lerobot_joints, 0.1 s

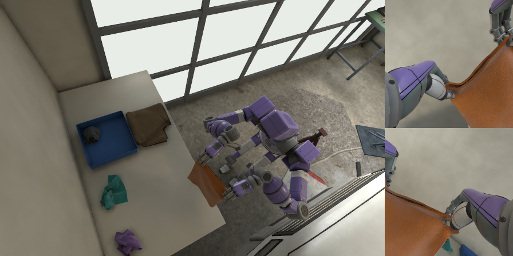R joints 100 24 -32 115 21 -93 37, 613 -98 389, 62 6 -79, 78 8 62, 2, tips 16 38 124, 22 55 125, 3 55 124, -13 50 122. L joints 119 42 -63 117 33 -79 62, 614 96 368, 62 -7 -79, -78 8 -62, 0, tips 15 -35 126, 21 -50 126, 3 -50 125, -13 -47 122. Torso joints 369. Base. Camera 1006 73 1469, -38 -30 -87, -80 58 15
{"right_j1.pos": 99.8, "right_j2.pos": 23.7, "right_j3.pos": -31.8, "right_j4.pos": 115.2, "right_j5.pos": 20.8, "right_j6.pos": -93.2, "right_j7.pos": 36.6, "right_grip.pos": 2, "right_thumb_x.pos": 16.0, "right_thumb_y.pos": 38.0, "right_thumb_z.pos": 124.0, "right_index_x.pos": 21.6, "right_index_y.pos": 55.4, "right_index_z.pos": 124.9, "right_middle_x.pos": 3.5, "right_middle_y.pos": 54.8, "right_middle_z.pos": 124.4, "right_ring_x.pos": -12.6, "right_ring_y.pos": 50.5, "right_ring_z.pos": 121.7, "left_j1.pos": 119.3, "left_j2.pos": 41.7, "left_j3.pos": -63.4, "left_j4.pos": 116.6, "left_j5.pos": 32.5, "left_j6.pos": -79.0, "left_j7.pos": 62.2, "left_grip.pos": 0, "left_thumb_x.pos": 14.5, "left_thumb_y.pos": -35.0, "left_thumb_z.pos": 126.2, "left_index_x.pos": 21.5, "left_index_y.pos": -50.0, "left_index_z.pos": 125.5, "left_middle_x.pos": 3.2, "left_middle_y.pos": -50.0, "left_middle_z.pos": 124.9, "left_ring_x.pos": -12.9, "left_ring_y.pos": -47.2, "left_ring_z.pos": 121.8, "t1.pos": 368.9, "forward.pos": 0.0, "left.pos": 0.0, "turn_left.pos": 0.0}

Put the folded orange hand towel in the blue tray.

{"right_j1.pos": 99.8, "right_j2.pos": 23.8, "right_j3.pos": -31.8, "right_j4.pos": 115.3, "right_j5.pos": 20.9, "right_j6.pos": -93.3, "right_j7.pos": 36.6, "right_grip.pos": 0, "right_thumb_x.pos": 18.0, "right_thumb_y.pos": 62.8, "right_thumb_z.pos": 113.2, "right_index_x.pos": 20.2, "right_index_y.pos": 41.9, "right_index_z.pos": 119.2, "right_middle_x.pos": 4.3, "right_middle_y.pos": 49.4, "right_middle_z.pos": 121.8, "right_ring_x.pos": -12.6, "right_ring_y.pos": 50.4, "right_ring_z.pos": 121.8, "left_j1.pos": 119.3, "left_j2.pos": 41.6, "left_j3.pos": -63.4, "left_j4.pos": 116.7, "left_j5.pos": 32.6, "left_j6.pos": -79.1, "left_j7.pos": 62.2, "left_grip.pos": 0, "left_thumb_x.pos": 18.0, "left_thumb_y.pos": -69.2, "left_thumb_z.pos": 112.1, "left_index_x.pos": 19.1, "left_index_y.pos": -32.7, "left_index_z.pos": 118.0, "left_middle_x.pos": 4.4, "left_middle_y.pos": -42.3, "left_middle_z.pos": 120.8, "left_ring_x.pos": -12.9, "left_ring_y.pos": -47.7, "left_ring_z.pos": 121.5, "t1.pos": 368.9, "forward.pos": 3.7, "left.pos": -7.2, "turn_left.pos": -0.1}
